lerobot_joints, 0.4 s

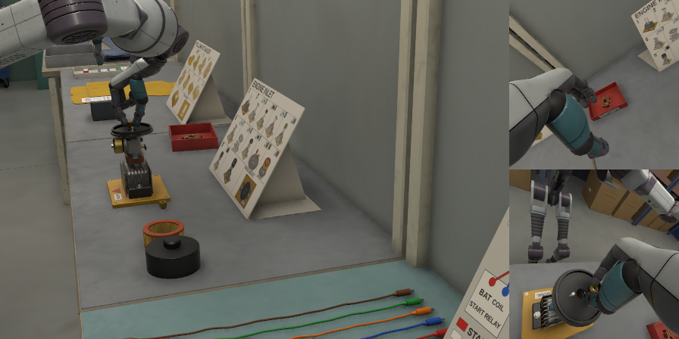R joints 147 36 -117 103 -34 74 89, 593 -63 200, -1 -3 -100, -77 63 -1, 3, tips 22 41 152, 24 75 154, 9 55 79. L joints 94 71 -36 127 73 -93 44, 615 337 305, 0 0 -100, -100 5 0, 80, tips 21 -8 153, 34 -108 155, 9 -108 154. Torso joints 383. Base. Camera 382 -1827 628, 28 91 -31, 95 -31 -3
{"right_j1.pos": 146.6, "right_j2.pos": 36.2, "right_j3.pos": -117.0, "right_j4.pos": 103.3, "right_j5.pos": -34.0, "right_j6.pos": 73.9, "right_j7.pos": 89.3, "right_grip.pos": 3, "right_thumb_x.pos": 21.9, "right_thumb_y.pos": 41.2, "right_thumb_z.pos": 152.3, "right_index_x.pos": 23.8, "right_index_y.pos": 75.1, "right_index_z.pos": 154.4, "right_middle_x.pos": 8.5, "right_middle_y.pos": 54.8, "right_middle_z.pos": 78.8, "left_j1.pos": 94.5, "left_j2.pos": 71.5, "left_j3.pos": -35.5, "left_j4.pos": 127.2, "left_j5.pos": 73.4, "left_j6.pos": -92.9, "left_j7.pos": 44.0, "left_grip.pos": 67, "left_thumb_x.pos": 21.1, "left_thumb_y.pos": -8.2, "left_thumb_z.pos": 153.3, "left_index_x.pos": 33.6, "left_index_y.pos": -108.2, "left_index_z.pos": 154.5, "left_middle_x.pos": 9.1, "left_middle_y.pos": -108.3, "left_middle_z.pos": 154.4, "t1.pos": 383.4, "forward.pos": 0.0, "left.pos": 0.0, "turn_left.pos": 0.0}

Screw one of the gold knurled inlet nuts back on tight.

{"right_j1.pos": 159.8, "right_j2.pos": 43.6, "right_j3.pos": -130.7, "right_j4.pos": 117.4, "right_j5.pos": -40.2, "right_j6.pos": 39.4, "right_j7.pos": 130.6, "right_grip.pos": 0, "right_thumb_x.pos": 22.6, "right_thumb_y.pos": 43.3, "right_thumb_z.pos": 151.8, "right_index_x.pos": 23.8, "right_index_y.pos": 72.6, "right_index_z.pos": 153.9, "right_middle_x.pos": 8.5, "right_middle_y.pos": 55.3, "right_middle_z.pos": 78.8, "left_j1.pos": 94.5, "left_j2.pos": 71.4, "left_j3.pos": -35.6, "left_j4.pos": 127.2, "left_j5.pos": 73.4, "left_j6.pos": -93.1, "left_j7.pos": 44.0, "left_grip.pos": 67, "left_thumb_x.pos": 21.2, "left_thumb_y.pos": -7.9, "left_thumb_z.pos": 153.3, "left_index_x.pos": 34.1, "left_index_y.pos": -108.3, "left_index_z.pos": 154.5, "left_middle_x.pos": 9.1, "left_middle_y.pos": -108.4, "left_middle_z.pos": 154.5, "t1.pos": 383.1, "forward.pos": 0.1, "left.pos": -0.1, "turn_left.pos": 0.0}
